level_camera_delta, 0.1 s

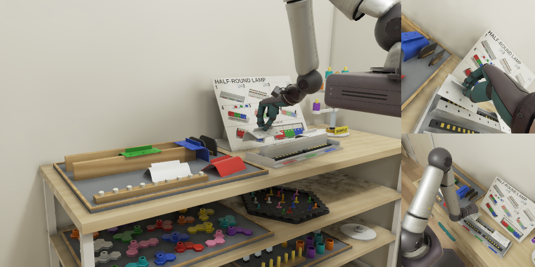R 222 253 1247, -16 96 24, -55 -29 78, 0, tips 15 39 124, 24 54 125, 6 54 125, -10 43 56, -22 42 51. Base. Camera 369, 0 22 98, 100 -1 0

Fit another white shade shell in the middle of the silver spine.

R559500546488496489500t501511496i499494498m500494497r500500500l501499501 B500500500
